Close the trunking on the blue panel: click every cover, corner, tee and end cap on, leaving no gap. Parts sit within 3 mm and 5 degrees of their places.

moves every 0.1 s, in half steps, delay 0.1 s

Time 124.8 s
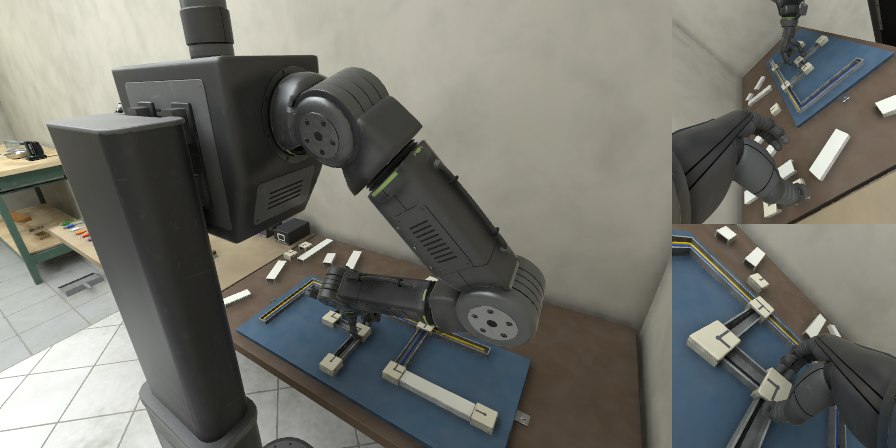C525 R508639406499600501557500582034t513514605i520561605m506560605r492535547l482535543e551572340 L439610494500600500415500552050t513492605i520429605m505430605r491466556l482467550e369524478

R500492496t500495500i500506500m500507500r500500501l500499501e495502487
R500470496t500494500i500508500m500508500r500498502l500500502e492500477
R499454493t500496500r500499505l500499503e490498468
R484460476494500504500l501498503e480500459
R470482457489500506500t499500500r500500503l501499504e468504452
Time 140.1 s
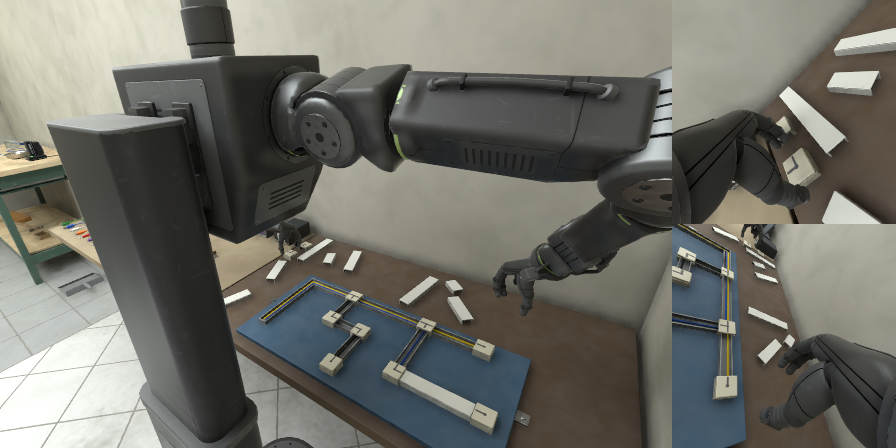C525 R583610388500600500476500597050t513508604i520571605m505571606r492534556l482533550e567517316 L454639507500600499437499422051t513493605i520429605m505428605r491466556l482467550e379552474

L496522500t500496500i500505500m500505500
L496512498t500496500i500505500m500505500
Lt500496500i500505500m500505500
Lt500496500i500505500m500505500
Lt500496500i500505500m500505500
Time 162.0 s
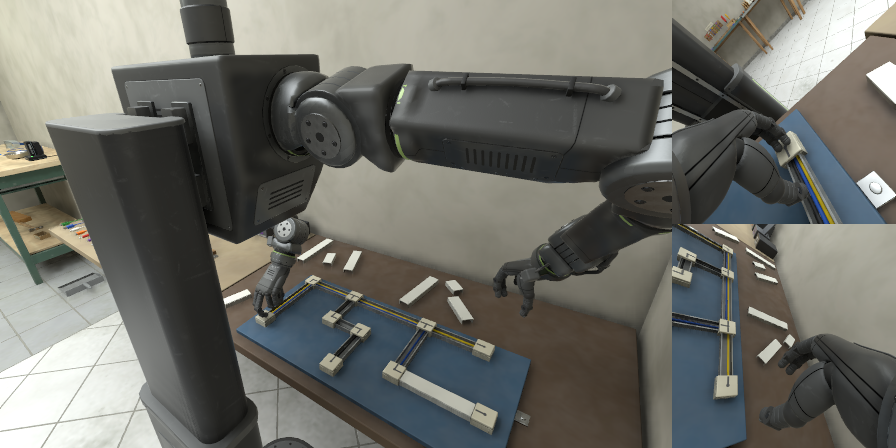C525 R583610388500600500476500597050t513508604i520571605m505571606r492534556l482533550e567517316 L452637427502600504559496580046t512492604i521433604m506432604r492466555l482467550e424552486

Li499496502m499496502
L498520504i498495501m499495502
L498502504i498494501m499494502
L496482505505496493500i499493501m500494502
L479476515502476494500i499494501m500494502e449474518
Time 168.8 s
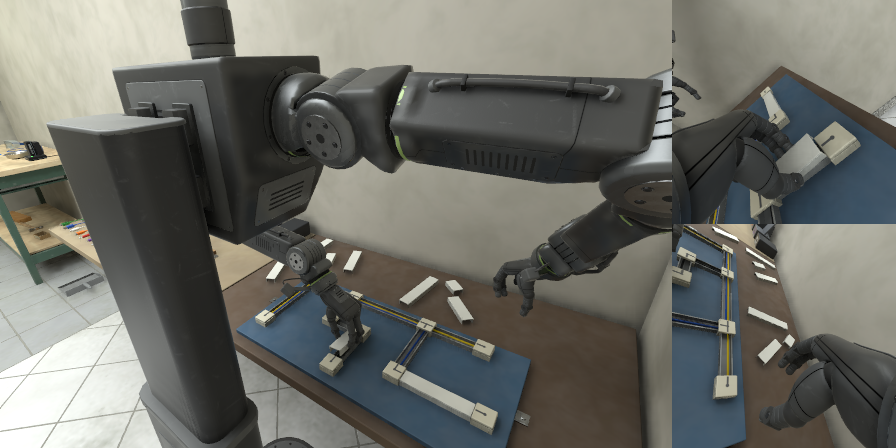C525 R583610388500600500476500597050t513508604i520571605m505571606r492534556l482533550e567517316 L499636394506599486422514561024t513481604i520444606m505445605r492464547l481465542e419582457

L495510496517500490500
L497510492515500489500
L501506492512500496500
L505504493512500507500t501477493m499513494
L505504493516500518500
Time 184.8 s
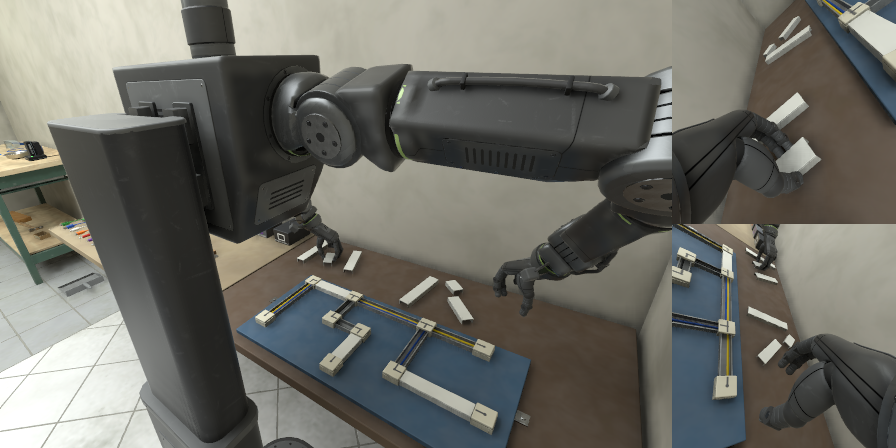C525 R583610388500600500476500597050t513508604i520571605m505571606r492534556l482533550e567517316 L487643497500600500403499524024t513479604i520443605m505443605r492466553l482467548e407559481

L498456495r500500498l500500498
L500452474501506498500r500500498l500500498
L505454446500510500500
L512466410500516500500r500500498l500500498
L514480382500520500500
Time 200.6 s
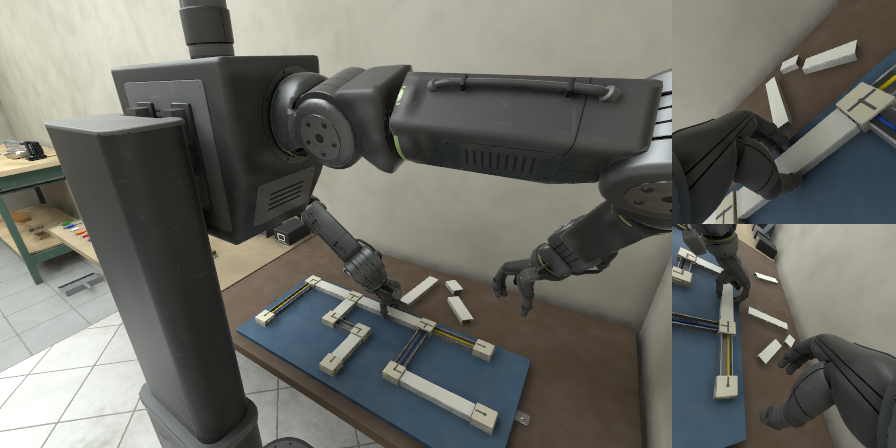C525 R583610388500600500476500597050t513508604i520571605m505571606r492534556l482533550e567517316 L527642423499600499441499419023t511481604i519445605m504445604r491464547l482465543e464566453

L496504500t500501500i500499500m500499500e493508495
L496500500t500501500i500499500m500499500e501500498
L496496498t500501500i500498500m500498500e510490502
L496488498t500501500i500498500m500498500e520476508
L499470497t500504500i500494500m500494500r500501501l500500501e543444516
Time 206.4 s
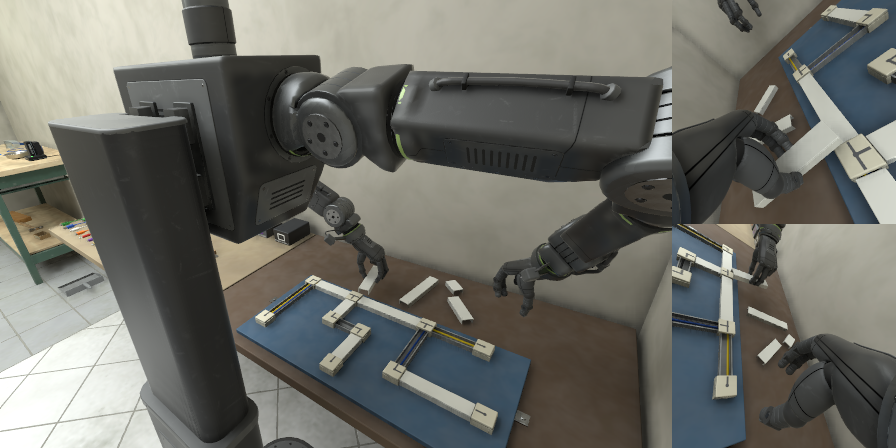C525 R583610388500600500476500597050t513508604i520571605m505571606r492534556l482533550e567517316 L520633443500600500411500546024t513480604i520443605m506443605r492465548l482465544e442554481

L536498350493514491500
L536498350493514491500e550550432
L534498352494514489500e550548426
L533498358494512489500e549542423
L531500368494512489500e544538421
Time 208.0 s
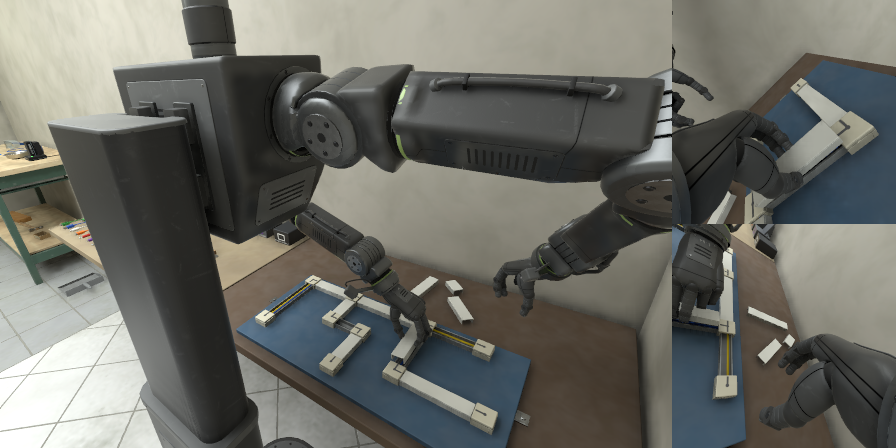C525 R583610388500600500476500597050t513508604i520571605m505571606r492534556l482533550e567517316 L534635392511599491420514559024t513480604i520443605m506443605r492465548l482465544e457571455

L505512509490504509500e516490498
L505506509497502503500e504502495
L501506503506500496500e489518485
L497510497512500492500e476530475
L496510494512500492500e480530470
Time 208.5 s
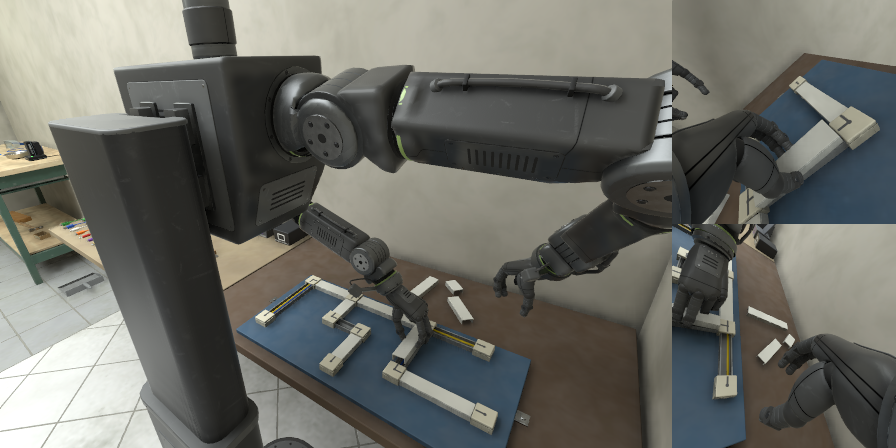C525 R583610388500600500476500597050t513508604i520571605m505571606r492534556l482533550e567517316 L535637393509599490421513560024t514480604i520443605m506443605r492465548l482465544e456572453

L501506492509500499500e493520471
L503502493511500509500e509510469
L505502493515500517500e520506463
L502504496515500517500e516506466
L499504497510500513500
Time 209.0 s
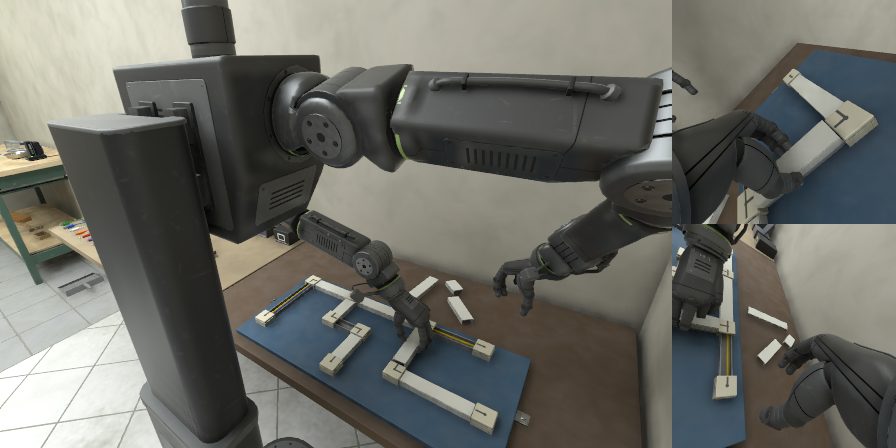C525 R583610388500600500476500597050t513508604i520571605m505571606r492534556l482533550e567517316 L536639392502600499421502561024t513480604i520444605m506444605r492465548l482465544e457575446

hold
hold
L496500500
hold
hold
hold
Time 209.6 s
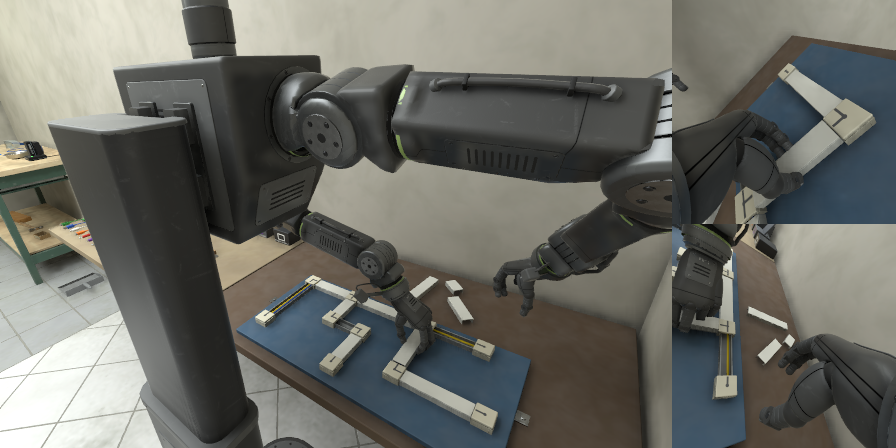C525 R583610388500600500476500597050t513508604i520571605m505571606r492534556l482533550e567517316 L535639392500600501421499561024t513480604i520443605m506444605r492465548l482465544e457575445

hold
L498506499t502469488i498514496m499515493r500499499l500499499e496508488
L498514499t502466486i498515495m499516492e495512481
L498518499t503465485i498517495m499518492e493514475
L498516499e494510478
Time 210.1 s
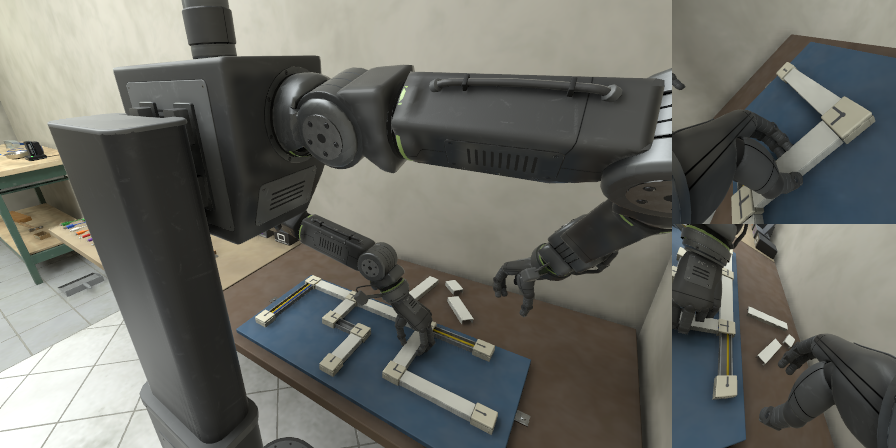C525 R583610388500600500476500597050t513508604i520571605m505571606r492534556l482533550e567517316 L535641392500600501421499561023t513480604i520444605m506444605r492464547l482465543e457576444

L497518501
L497520501m498517493
hold
L496518500
hold
hold
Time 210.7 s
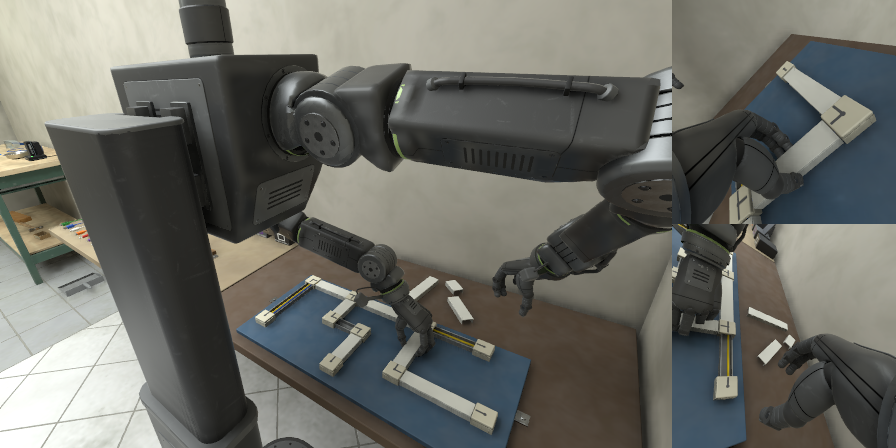C525 R583610388500600500476500597050t513508604i520571605m505571606r492534556l482533550e567517316 L536641391500600501421500561023t513481604i520445605m506446604r492464547l482464543e456577441

L495514502t502480495i499508498m499508497
L495508502t500499500i500500501m500500501
L497504503t500501500i500499500m500499500
L497500503t500501500i500498500m500498500
L496494500t500501499i500498499m500498499
L496488500t500502500i500497500m500498500
L496470500t500507500i500492500m500491500r500500502l500502502
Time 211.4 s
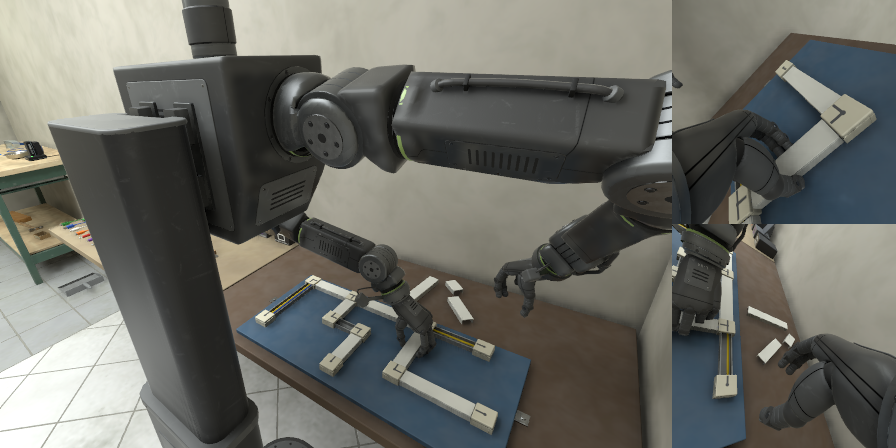C525 R583610388500600500476500597050t513508604i520571605m505571606r492534556l482533550e567517316 L536642392499600501421499561028t513484605i520443605m505443605r492464547l482464543e456578442

R495500502500504500500 L495450502500498500500t500510500i500488500m500487500r500501503l500501502
R495508513500516500500 L482424516500488500500t500507500m500489500r500502504l501502505
R492516525500530500500 L466410534500478500500r500501505l500501503
R489520537500542500500 L447426554500472500500r500501503
R485522541500548500500 L438452565500472500500l500500501
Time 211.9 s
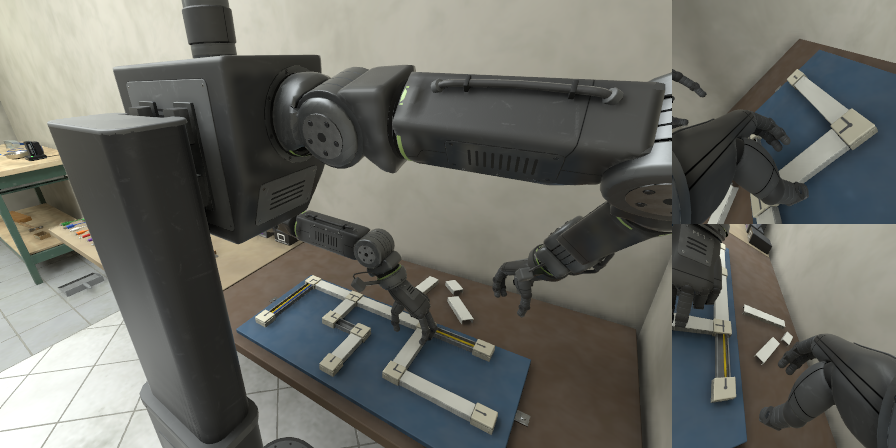C525 R583612390500600500486500599050t513508604i520571605m505571606r492534556l482533550e567519316 L532628395500600501416499555049t513492604i520430605m506430605r492466552l482467547e449578449

R483522545500550500500 L432474569500472500500r500500502l500500501
R484524548501554498500 L431482573500472500500r500500503l501500503
R485526552501558498500 L425486577500472500500r500500502l500500501
R486528555501566498500 L420488584500470500500l500500501
R485532561503574499500 L409488594500466500500l500500501
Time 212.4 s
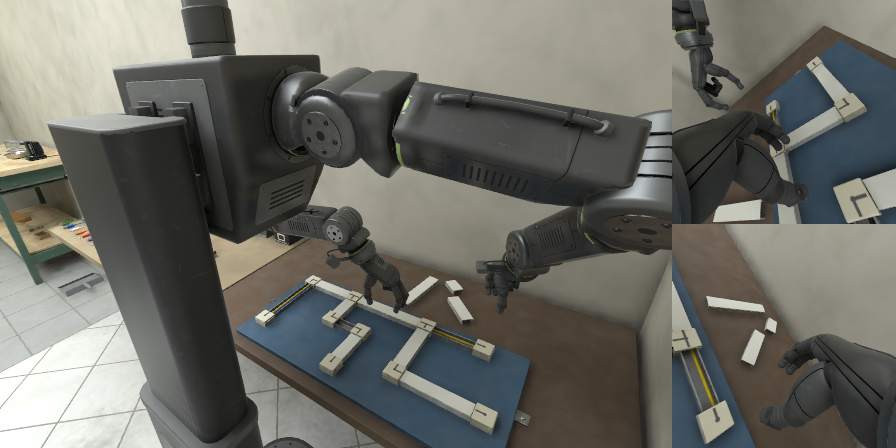C525 R579618400499600499524501597050t513508604i520571605m505571606r492534556l482533550e567530319 L518623410500600501407500537050t513492604i520430605m506430605r492466555l482467549e430580458

R485534567503582497500e467630527 L400486604500462500500e379482545
R483538571502586496500e456648544 L394484610500460500500
R483540571499588497500 L392482613500460500500
R482542570499588497500 L392482613502460501500
R480544568499586497500 L392482613501460503500
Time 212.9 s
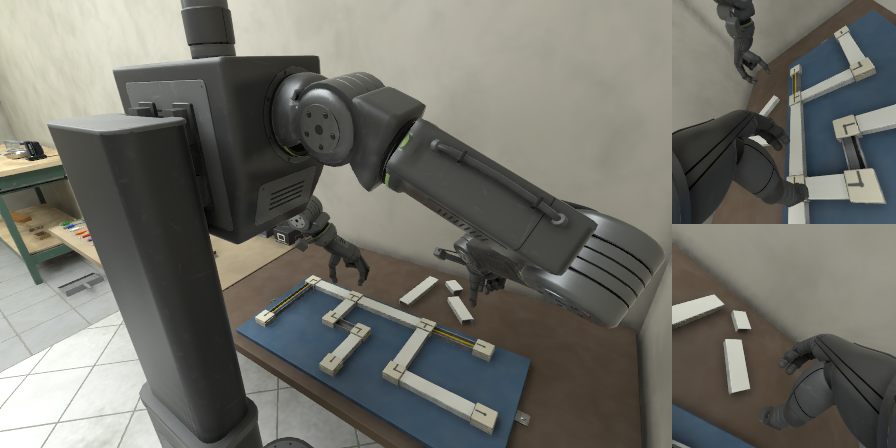C525 R576626415499600500574500567050t513508604i520571605m505571606r492534556l482533550e559559329 L497619432501600500400500509050t513492604i520430605m506430605r492466555l482467550e403574467

R481548561498582499500 L392484613500460500500
R483548551498576499500 L390484612500460500500
R486546538498562499500 L390484612500460500500
R489538521498548499500 L393482611500460500500
R494524508500528500500 L394482610500460500500
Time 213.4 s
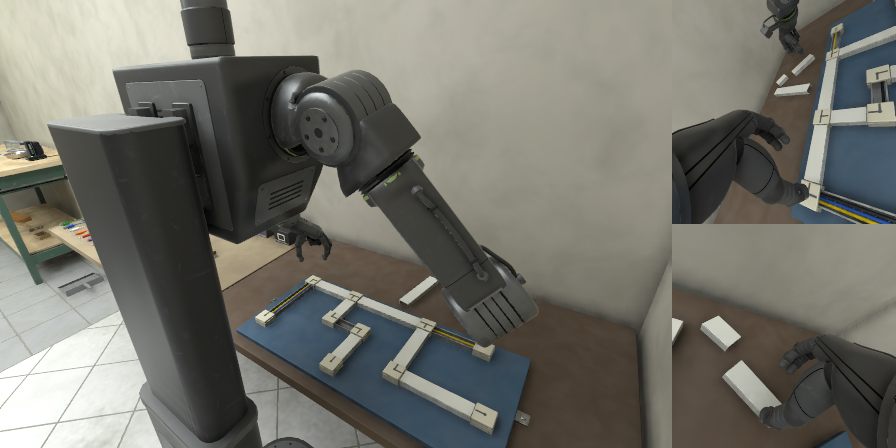C525 R573636426499600500598500518050t513508604i520571605m505571606r492534556l482533550e545578348 L474616456500600500402500480050t513492604i520430605m506430605r492466555l482467550e377557470

L396482610502460501500
L396482610501460503500
L396482608501460503500
L400482604500462500500
L408484596500466500500
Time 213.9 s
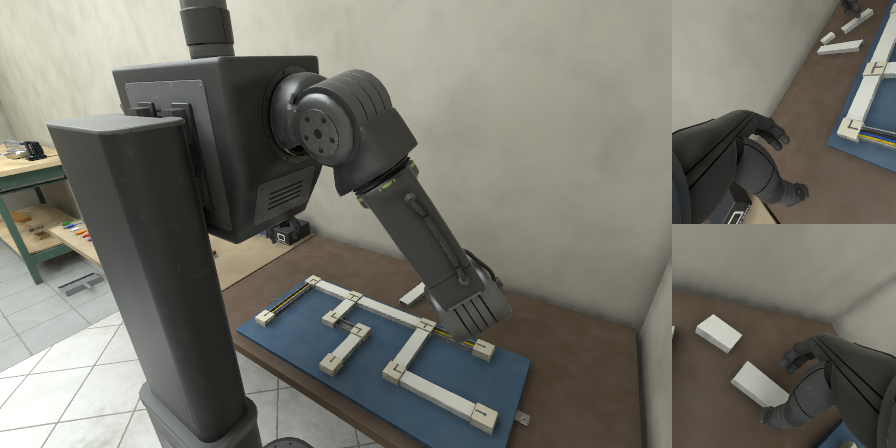C525 R573638427499600501600501509050t513508604i520571605m505571606r492534556l482533550e544579350 L454612478500600500411500455050t513492604i520430605m506430605r492466555l482467550e364538470

L424486579500472500500
L443490559502478501500
L466492534502486501500
hold
hold
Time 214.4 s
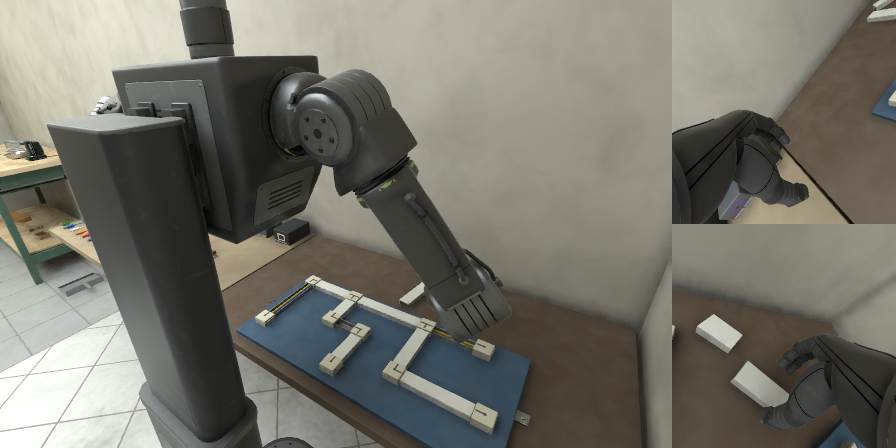C525 R573638427499600500600501509050t513508604i520571605m505571606r492534556l482533550e544579350 L438610494500600500422500438050t513492604i520430605m506430605r492466555l482467550e359522469

hold
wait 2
R501500498
L502500496
R503500497
hold
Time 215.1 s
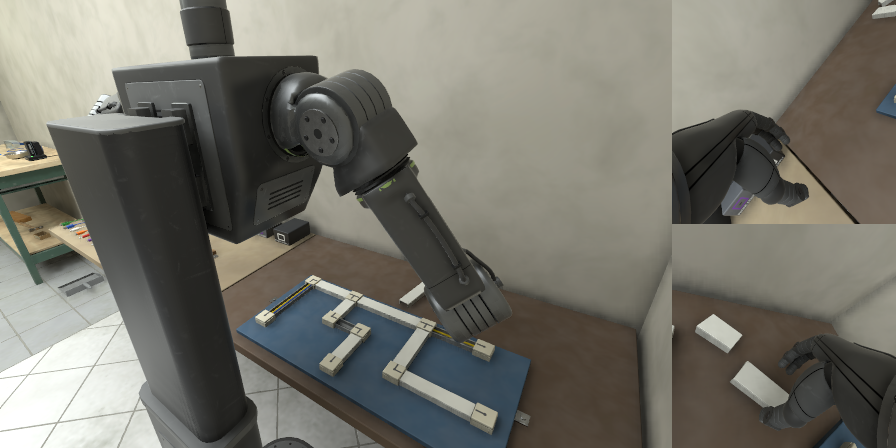C525 R573638427499600500600501509050t513508604i520571605m505571606r492534556l482533550e544579350 L438610494500600500422500437050t513492604i520430605m506430605r492466555l482467550e359523469

hold
hold
R499502497m500499500
R499516497499500497500t500505500i500495500m500495500e501500507
R499530497
R502532496t500505500i500495500m500494500
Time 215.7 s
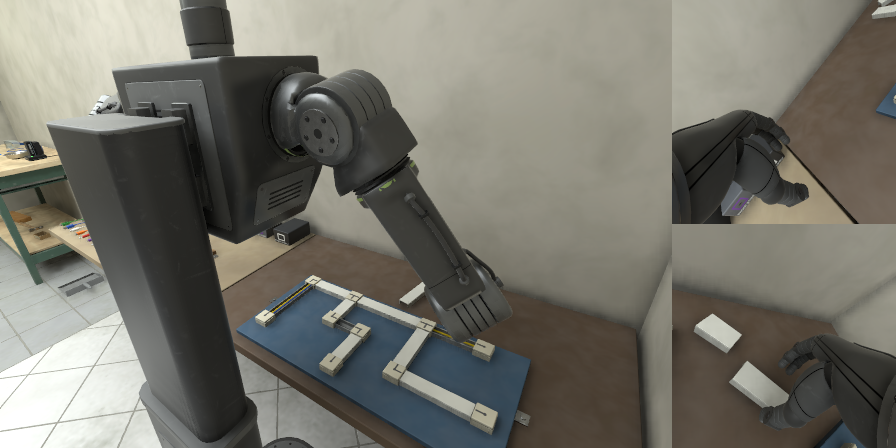C525 R573639427500600500600500509048t513509604i520570605m505570606r492534556l482533550e544579350 L438610494500600500422500437050t513492604i520430605m506430605r492466555l482467550e359523469

R501526498t500504500i500495500m500494500
R501514498t500504500i500495500m500494500
Rt500504500i500495500m500494500
R499502497t500504500i500495500m500494500
R499500497t500504500i500495500m500494500
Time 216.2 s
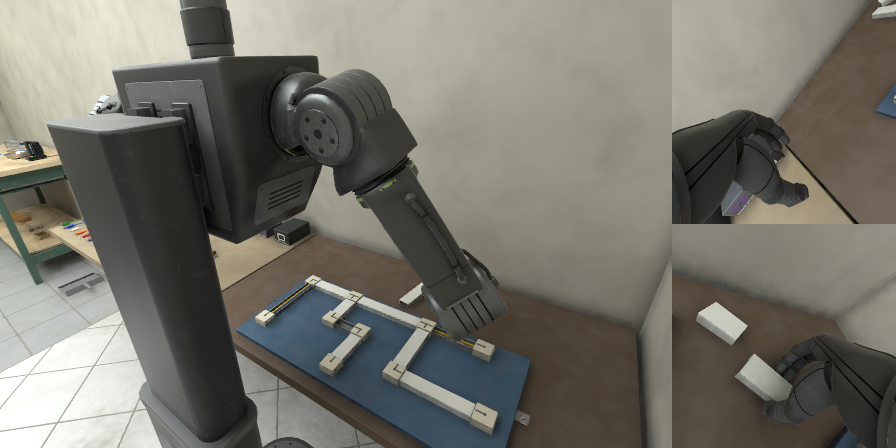C525 R573644427500600500600500509032t513516605i520561605m505560606r492534556l482533550e543580351 L438610494500600500422500437050t513492604i520430605m506430605r492466555l482467550e359523469

Rt500504500i500495500m500494500
Rt499500500i500495500m500499499
Ri500494500
Rt500507499i500498499m500496498
Rt501517496i499495498m500491497r500500498l501500498
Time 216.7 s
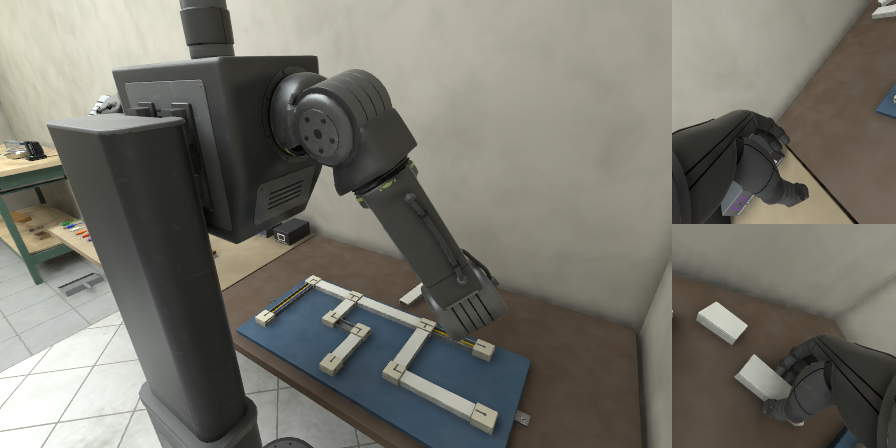C525 R573644427500600500600500509027t513516605i520556606m505556605r492534556l482533550e543580351 L438610494500600500422500437050t513492604i520430605m506430605r492466555l482467550e359523469

R501498498t503525493i498492497m500488496
R501490498t503525493i498490497r500500497
R501480498m499488496l501500498
R498466499t502523493i499489497r500500498
R497458497500498500500m499487495r500500498l500500498e477512488
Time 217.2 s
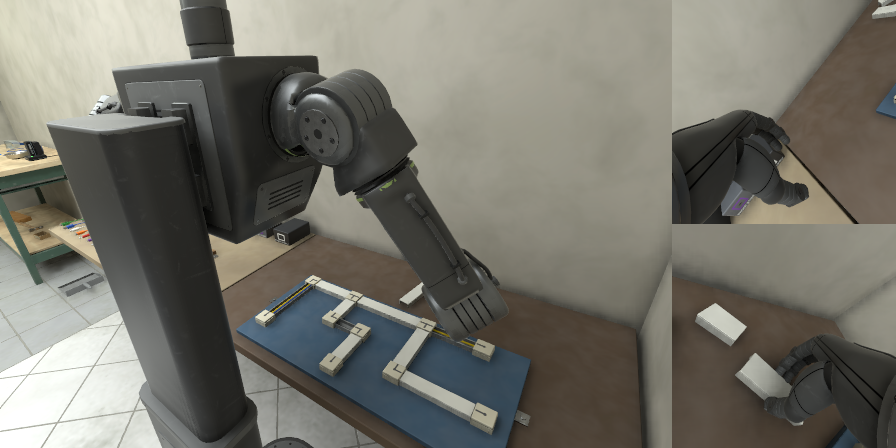C525 R573642427501600500600499509024t513519605i519556605m505555605r492534553l483533547e544579350 L438610494500600500422500437050t513492604i520430605m506430605r492466555l482467550e359523469

R494454484500484500500r500500498l500500498e478508465
R488458467500466500500
R481468442500448500500t501523493r500500498l500500498
R471480425500436500500 L500498496
R466490416496430505500
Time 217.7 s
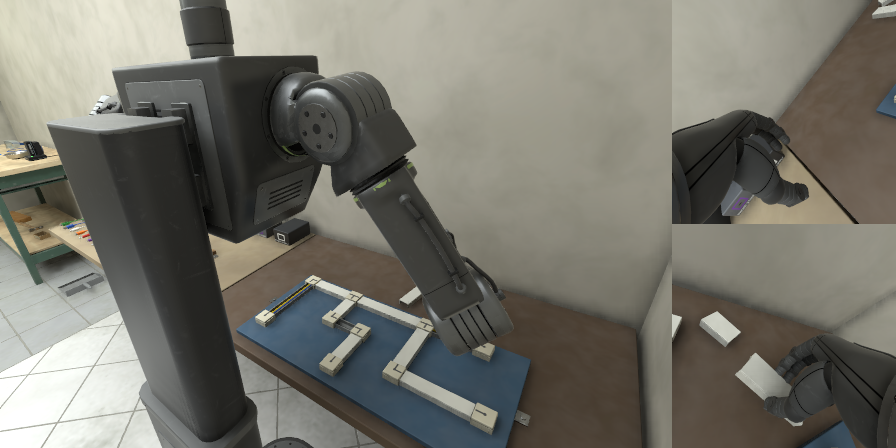C525 R571634423501600500597499525024t513519605i520556605m505555606r492533551l482533545e543578341 L438610494500600500422500437050t513492604i520430605m506430605r492466555l482467550e359523469

R462498415492430510500r500501498l500501499
R464502420488432512500
R468504426489438515500
R475508440489448515500
R482512454492460514500
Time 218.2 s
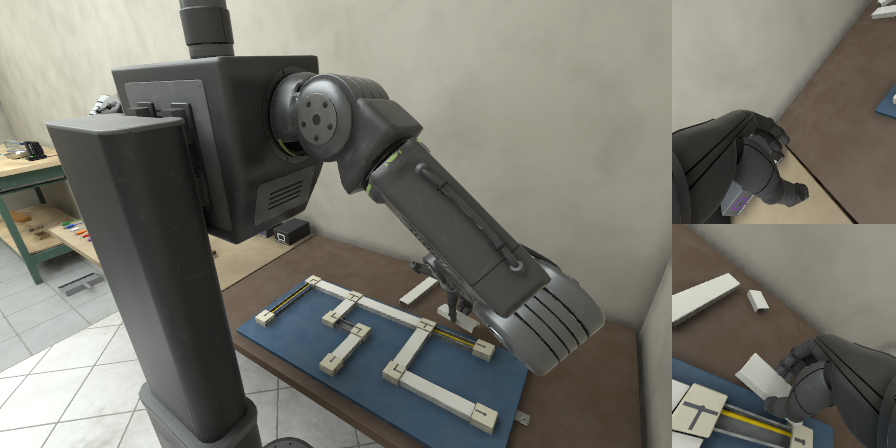C525 R564633406497600494573507568024t513519605i520556605m505555606r492534548l482534543e552561321 L438610494500600500422500437050t513492604i520430605m506430605r492466555l482467550e359523469

R490510472i499490497r500501499l500501499
hold
R498502495499498502500
hold
hold
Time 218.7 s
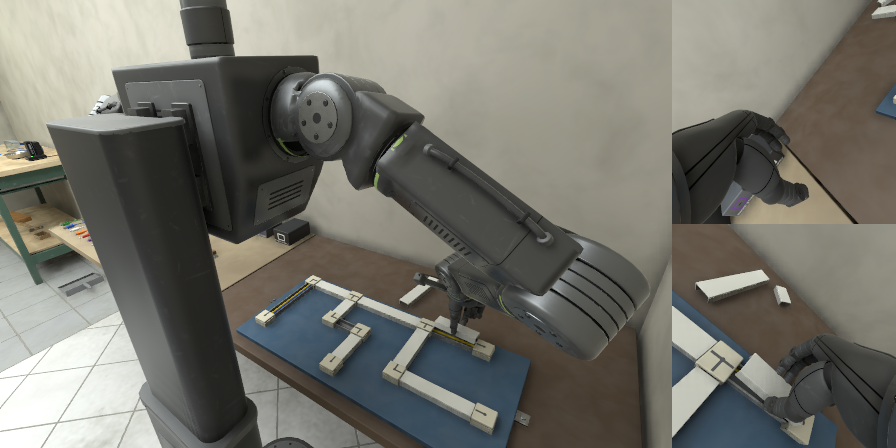C525 R562635400492599489559513579024t513519605i520556605m505555606r492535547l482535542e556554318 L438610494500600500422500437050t513492604i520430605m506430605r492466555l482467550e359523469

R496504500492494492500
R493510501485488485500
R490510502485488485500
R490508502492494492500
R496508500503498503500
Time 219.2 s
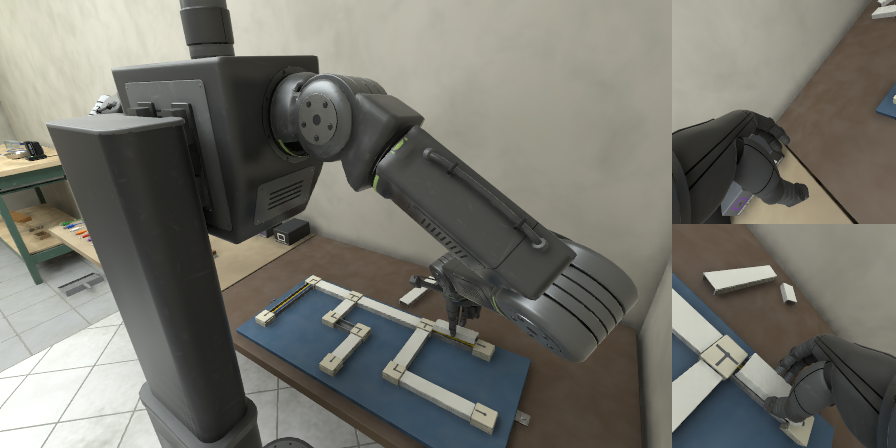C525 R561636400499598482556515582024t513519605i520556605m505555606r492535547l482535542e555557321 L438610494500600500422500437050t513492604i520430605m506430605r492466555l482467550e359523469

R500512496510500513500
R500510489512500514500
R498506488510500506500
R496502488516500494500
R493502491519500486500e480500476
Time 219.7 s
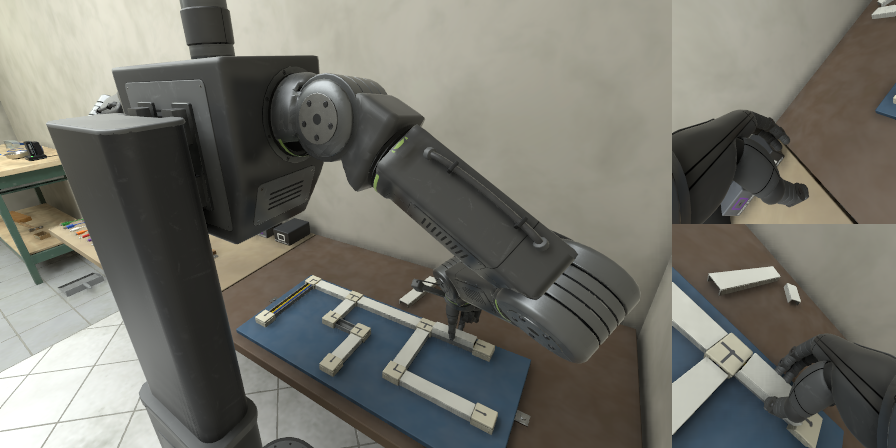C525 R561638399494599488555514583024t513519605i520556605m505555606r492535547l482535542e555555318 L439610494500600500422500437050t513492604i520430605m506430605r492466555l482467550e359523469

R494504493519500486500e481504479
R497506497513500490500
hold
hold
hold
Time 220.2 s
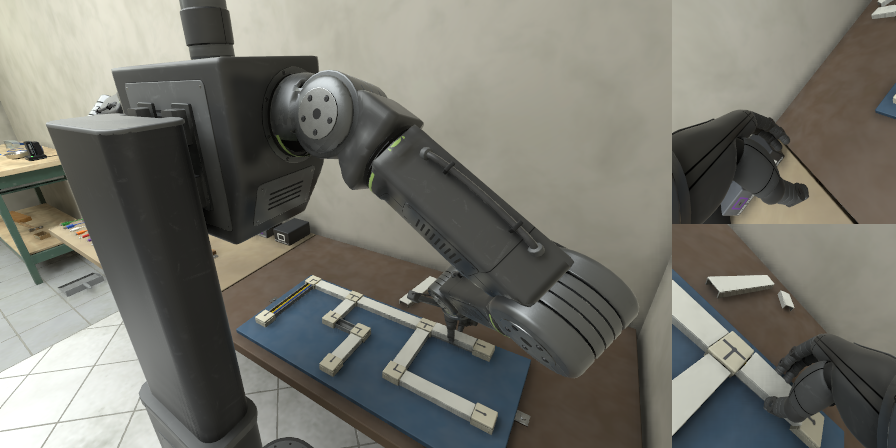C525 R560639399501600498555501583024t513519605i520556605m505555606r492535547l482535542e552556316 L438610494500600500422500437050t513492604i520430605m506430605r492466555l482467550e359523469

hold
R499506497t502532488i498485495m499482492r499501500
R499514497t502534486i498484494m499481490
R499518497t503536485i497482494m499479490
R500518500
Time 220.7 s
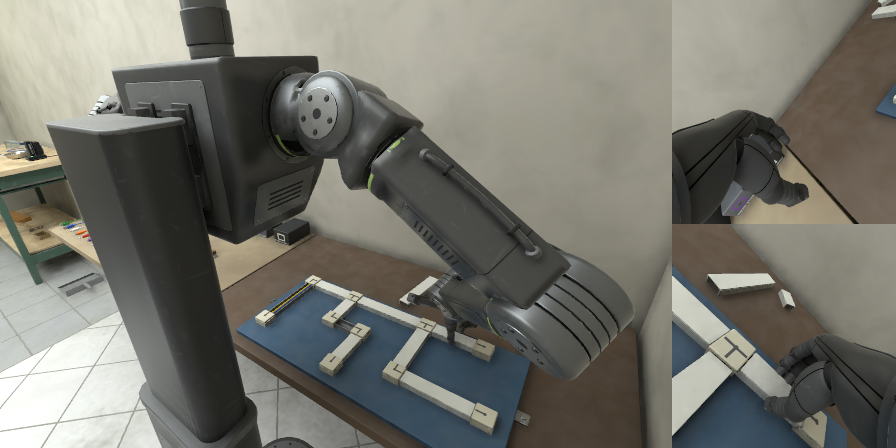C525 R560641399501600498555501583023t513519605i520555605m504554605r491536547l482535542e551557316 L438610494500600500422500437050t513492604i520430605m506430605r492466555l482467550e359523469

R499518497i498483494m500481491
R499520497t502537484
R497520497t503537484i498483494m495483493
hold
hold
